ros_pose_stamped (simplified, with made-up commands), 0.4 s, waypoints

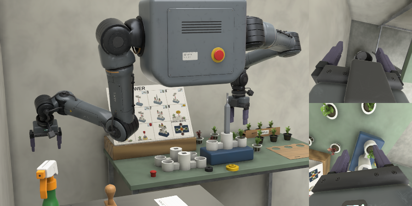R 465 -459 173, 0 0 -100, -87 -49 0, 66. L 448 459 151, 43 0 -90, 0 -100 0, 94. Base. Camera -1228 534 624, 93 -31 -18, -32 -95 -2
right_pose: {position: {x: 0.4650, y: -0.4593, z: 0.1727}, orientation: {x: 0.864, y: -0.503, z: -0.001, w: 0.001}}
right_gripper: {position: 0.0658}
left_pose: {position: {x: 0.4482, y: 0.4590, z: 0.1508}, orientation: {x: -0.975, y: -0.001, z: -0.222, w: 0.001}}
left_gripper: {position: 0.0940}
base: {forward: 0.0000, left: 0.0000, turn_left: 0.000}

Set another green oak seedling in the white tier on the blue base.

right_pose: {position: {x: 0.5123, y: -0.4466, z: 0.1344}, orientation: {x: 0.922, y: -0.387, z: -0.003, w: 0.001}}
left_pose: {position: {x: 0.4478, y: 0.4598, z: 0.1509}, orientation: {x: -0.975, y: -0.001, z: -0.222, w: 0.001}}
base: {forward: 0.0000, left: -0.0001, turn_left: 0.000}
